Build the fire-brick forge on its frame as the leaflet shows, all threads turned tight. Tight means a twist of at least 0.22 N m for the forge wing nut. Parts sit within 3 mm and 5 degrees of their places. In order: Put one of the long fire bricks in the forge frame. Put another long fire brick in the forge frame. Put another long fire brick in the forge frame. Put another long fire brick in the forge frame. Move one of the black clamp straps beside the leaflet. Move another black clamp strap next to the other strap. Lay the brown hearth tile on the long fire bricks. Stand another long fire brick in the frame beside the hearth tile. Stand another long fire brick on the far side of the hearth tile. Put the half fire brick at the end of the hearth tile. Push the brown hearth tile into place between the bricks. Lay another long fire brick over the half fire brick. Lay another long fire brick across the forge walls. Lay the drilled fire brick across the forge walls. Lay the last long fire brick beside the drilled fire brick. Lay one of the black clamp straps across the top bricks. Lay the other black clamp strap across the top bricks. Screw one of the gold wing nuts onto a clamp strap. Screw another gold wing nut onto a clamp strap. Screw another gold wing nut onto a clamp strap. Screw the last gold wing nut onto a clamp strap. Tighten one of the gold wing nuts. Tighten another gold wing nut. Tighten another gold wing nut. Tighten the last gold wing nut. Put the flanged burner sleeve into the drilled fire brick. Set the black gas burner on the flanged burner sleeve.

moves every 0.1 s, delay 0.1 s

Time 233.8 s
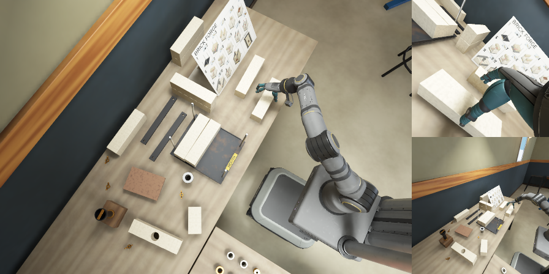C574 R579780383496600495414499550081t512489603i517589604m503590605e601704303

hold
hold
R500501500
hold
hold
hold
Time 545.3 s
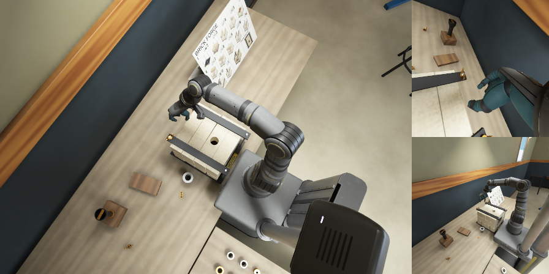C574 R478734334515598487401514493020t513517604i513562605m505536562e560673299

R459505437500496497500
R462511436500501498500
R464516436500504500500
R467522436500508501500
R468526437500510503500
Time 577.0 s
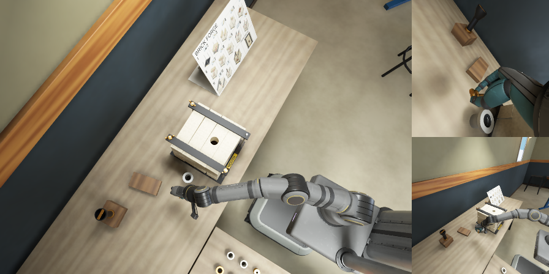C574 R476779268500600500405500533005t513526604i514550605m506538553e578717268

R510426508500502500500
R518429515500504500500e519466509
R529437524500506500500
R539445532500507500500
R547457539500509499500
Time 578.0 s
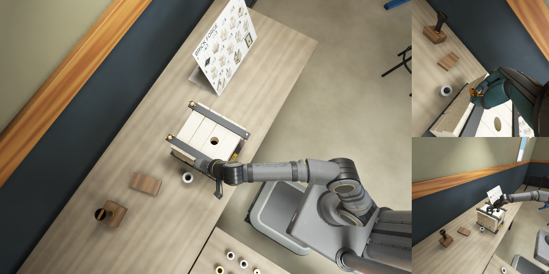C574 R503740290500600500413500549005t514526604i514551605m506538553e603686276

R559498550500512500500
R559499550500511499500
R558500549500511499500
R558500549500511499500
R558501548500512499500
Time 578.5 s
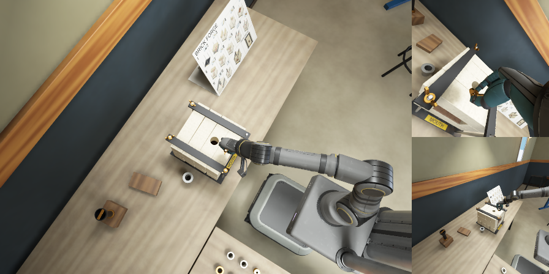C574 R526739309499600500422499562005t514526604i514551605m506538553e621676272

R555502547500511500500
R545507538500509500500
R532511527500506500500
R518510515
R508507507500502499500
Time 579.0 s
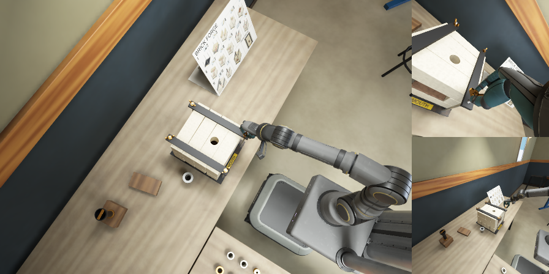C574 R544741324499600500430499571005t514526604i514551605m506538553e629673267

hold
hold
R500500501
hold
R501501501500500501500
R501503501500500502500
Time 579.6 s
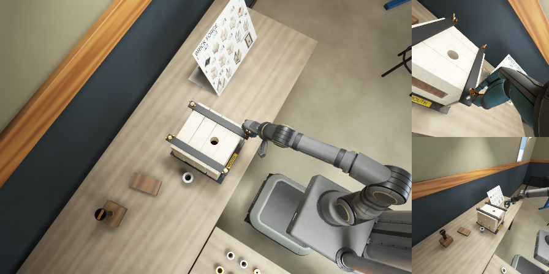C574 R546743326500600500431500572005t514526604i514551605m506538553e629673268

R502505501501500502500
R501506501
R501505501
R500505501
R500504501
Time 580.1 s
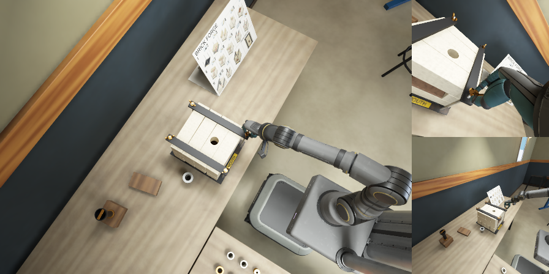C574 R547744326498600501431498572005t514526604i514551605m506538553e629673267

hold
hold
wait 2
R500501500
R500502501
R500503501
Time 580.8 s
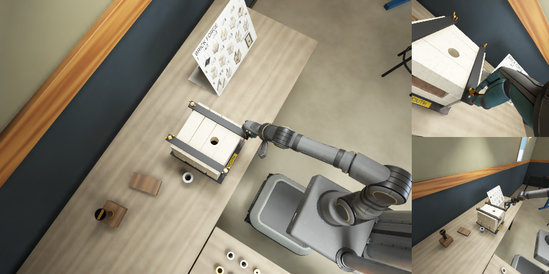C574 R547746326498600501431498572005t514526604i514551605m506538553e629673268

R500503501
R500504500e502501504
R500504500
R500504501
R500503501
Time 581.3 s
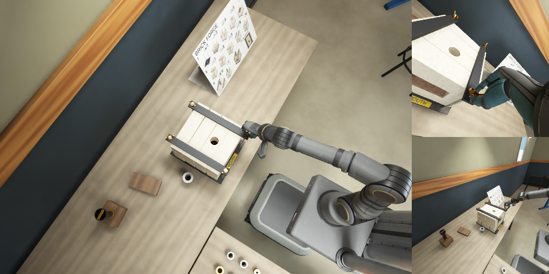C574 R547747326498600501431498572005t514526604i514551605m506538553e629673269

hold
R500501500
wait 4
R500498500t501505499i500495499
R502496499t500499500i500499500
R513495500i500501500
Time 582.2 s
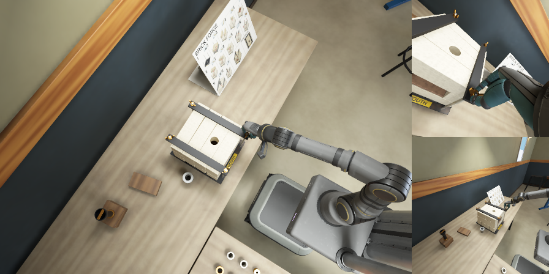C574 R547748326498600501431498572005t514527604i514551606m506538553e629673269

R524496499t500498500i500501500
R528497493t500497500i500500499
R523498485t500497500i500499499
R512499478499500499500t500492500i501504498m500499503
R501499476498500498500t499489500i500509498m500499506
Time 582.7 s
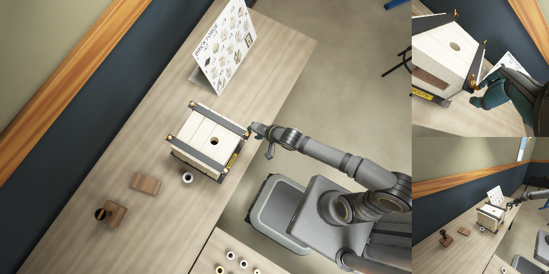C574 R553747325498600502431498572011t514524604i513558607m506538553e632671261

R492500479i500508498m500499506
R485499484i500505499m500500505
R479500492t500498500m500500504
R477500501
R479501509i501500501
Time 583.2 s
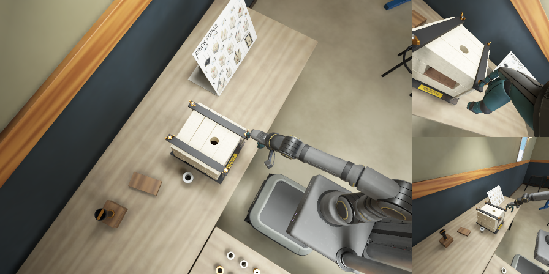C574 R553746317500600500431500572026t512513604i512568604m506536560e632671258

R484501516
R493501521i501502501
R502501522
R511500520
R517500515i499502500
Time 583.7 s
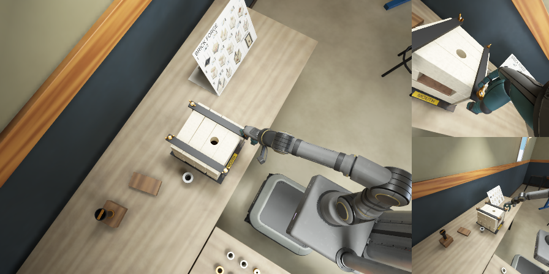C574 R547747321500600500431500572026t513513604i514566605m506536562e630673267

R521500507
R523500500
R520500492i498499500
R515500485i498497500
R506500481i499495500
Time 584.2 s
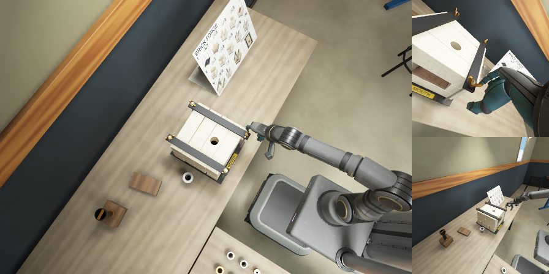C574 R553747324500600500431500572028t513513604i514570605m506536562e632672262

R498500479i500494500
R490500482i501493500
R483500486i501493500
R478500493i501493500
R476501501i502495500
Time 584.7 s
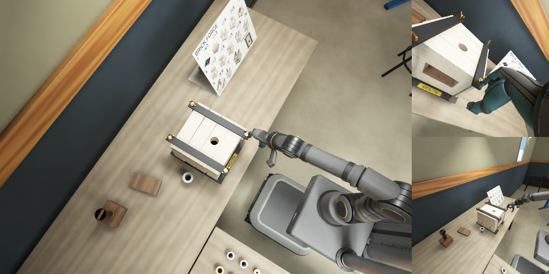C574 R554747317500600500431500572026t513513604i511566605m506536562e632671257

R479501510i502499500
R484501516e496506531
R492501520i501504501
R501501522i500506501
R510500520i500507501
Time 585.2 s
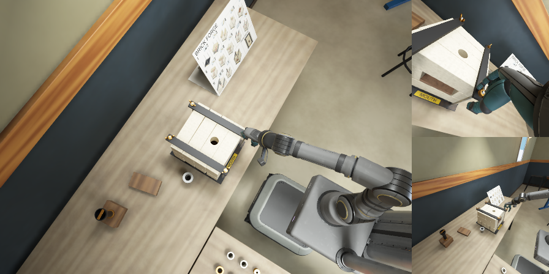C574 R547747320500600500431500572022t513513604i514559605m506536562e631673267

R516500515i499507500
R516500508
R512500501i498504500
hold
Ri498499500
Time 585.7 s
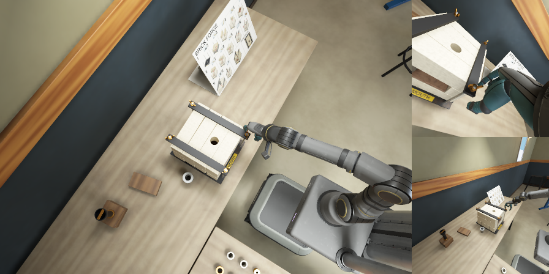C574 R551747325500600500431500572027t513513604i513569606m506536562e632672267

Ri499497499
Ri499496499
Ri500495499
Ri500495500
R501500500i500494500
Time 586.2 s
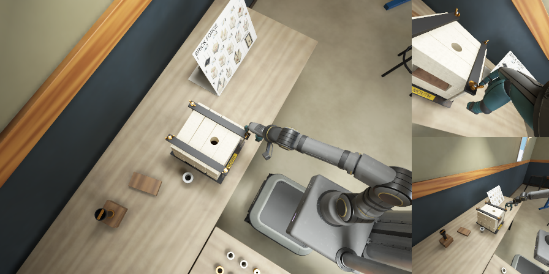C574 R551747324500600500431500572027t513513604i512570605m506536562e633672266

R508499495
R516499488i500494500
R516500482i501494500
R507500479i501493500
R495501481i501492499
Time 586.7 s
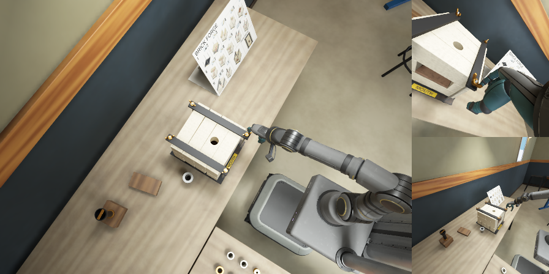C574 R555747322500600500431500572027t513513604i512568605m506536562e633671260

R485500485i501494499
R479501492
R477500500i502499500
R478500508
R483501515i501503501
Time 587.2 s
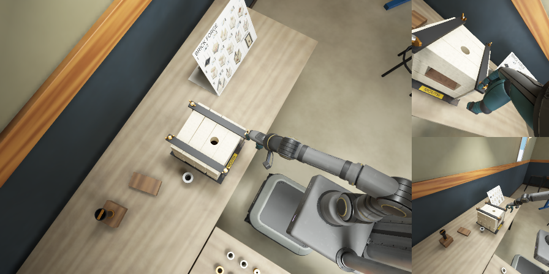C574 R551747316500600500431500572023t513513604i513560604m506536562e632671261

R491501520i500504501e499507529
R499501522i500506501e502505522
R508501521i500506501
R516501517i500507501
R521500509i499506500
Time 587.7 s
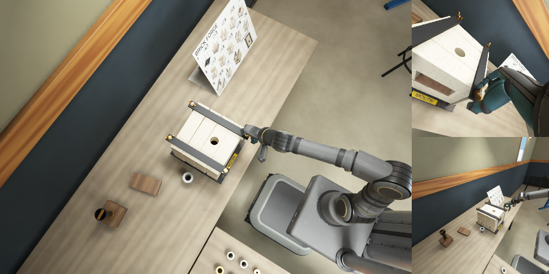C574 R547747323500600500431500572023t513513605i514562605m506536562e632673271

R524500502i499505500
R521500493i498502500
R517500486i498499500
R509501482i498496500
R501501480i499494500
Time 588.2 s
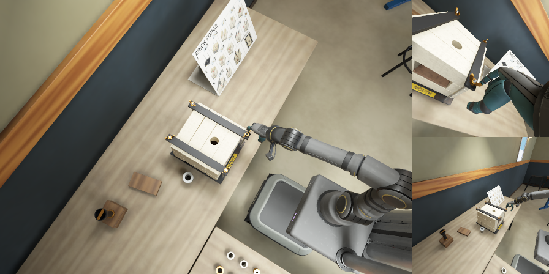C574 R555747323499600500431500572029t513513604i513572606m506536562e634671263

R492501481i500492499
R484500484i501492499
R479500491i502492499
R476500499
R478500508i502497500
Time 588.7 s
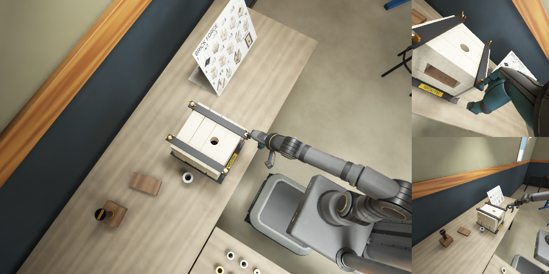C574 R553748316500600500431500572025t513513604i511564605m506536562e633671259

R482501515i501501501
R490502520i501503501
R499502522i501505501
R508501521i500506501
R515501517i500507501
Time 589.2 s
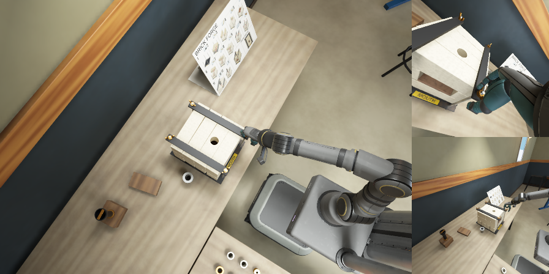C574 R547748321500600500431500572022t513513605i514560605m506536562e634674273

R520500510i499506501
R523500503i499505500
R518500497
R510500494i498498499
Ri498495500
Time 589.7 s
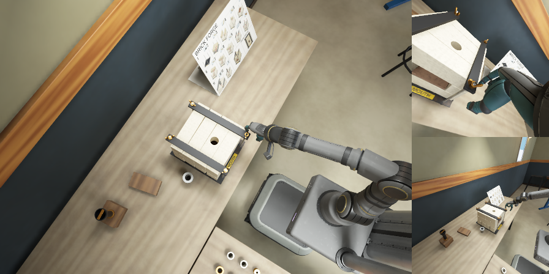C574 R553748324499600500430500572028t513513604i514572606m506536562e636673270

Ri498492500
Ri499491500
Ri500489499
Ri500488499
Ri500488499
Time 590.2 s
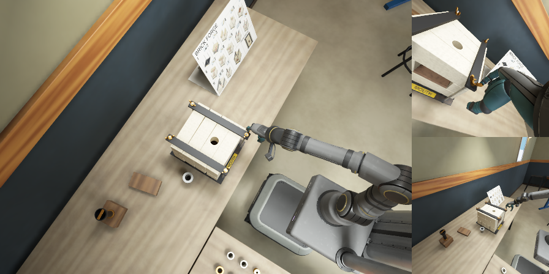C574 R554748323500600500431500572029t513513604i512572605m506536562e636672268

Ri501488499
Ri501488499
Ri501488499
R501500498i501488499
Ri501488499
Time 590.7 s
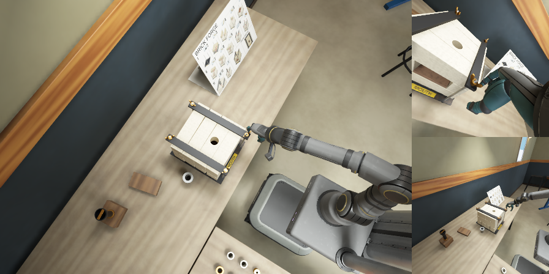C574 R554748324500600500431500572027t513513604i512568605m506536562e636672268

Ri502488499
hold
hold
R499499500t500501500i501491499
R498496502t500505500i500497500
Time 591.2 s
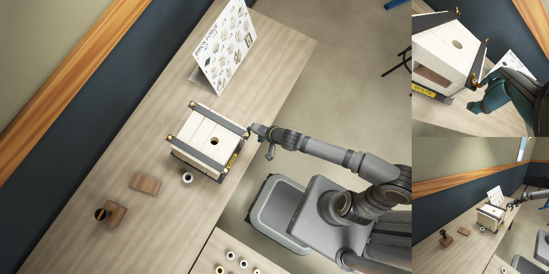C574 R554748324500600500431500572026t513513604i513566605m506536562e636672268

R498489502500496500500i500499500
R499483501500491500500t500504500i501500500
R499482501500485500500t500504500i500501500
R499486501500480500500t500504500e521508524
R498491501500477500500t500504500
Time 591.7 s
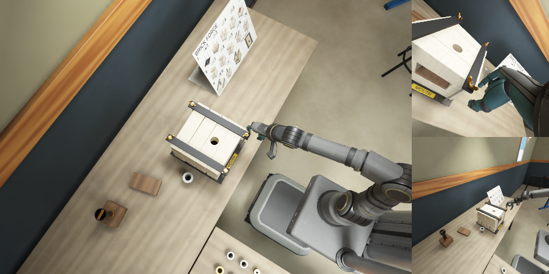C574 R553744324500600500426500567021t513518605i513566605m506536562e638672269

R497495501500475500500t500501500i500496500
R497497501500474500500t500505499i501491499m500500498
R496498502500474500500t500502500i500496500m499500500
R496499501500474500500t500501500i500495500
R496499501500475500500i500496500m500500501
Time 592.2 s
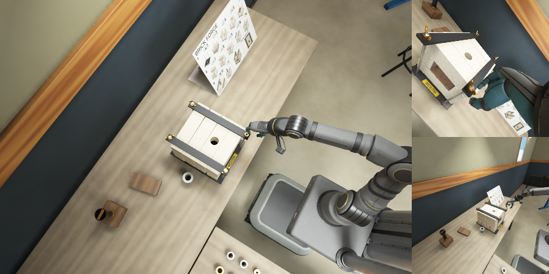C574 R553741324500600500409500542013t513523604i513561605m506536561e647678283

R496499501500475500500t500499500i500499500
R496499501500475500500t500504499i500496499
R496500501500474500500t499500500i500498500
R496500501499474500500t500502500
R496500501499474500500t500505499i500495499m500500499
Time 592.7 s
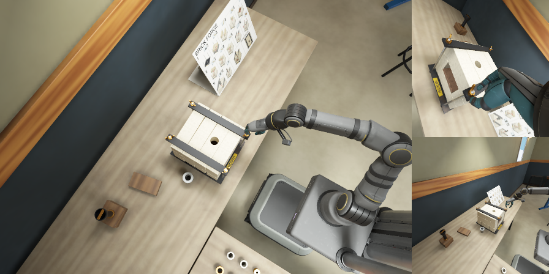C574 R551741324500600500400500505009t513524604i513556605m505536562e649688296

R496500501499475500500t500499500i499500500m500500501
R496500501500475500500i500501500m500500501
R496501501500475500500t500496501
R496500501500475500500
R496500501500475500500
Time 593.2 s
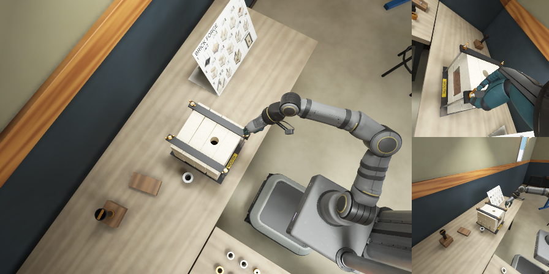C574 R549741325500600500405500470010t513524604i513556605m506536563e646698306

R496500501500474500500
R496500501500474500500
R496501501500474500500
R496501501500475500500e471518507
R496501500500475500500
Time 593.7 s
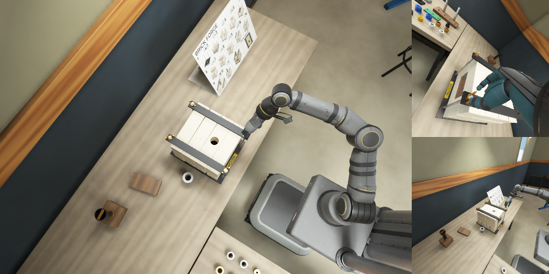C574 R548741325500600500421500438011t513522605i513556605m505536563e636705311

R496500500500475500500
R497501500500475500500
R498502500500476500500
R499504500500479500500
R499505500500483500500
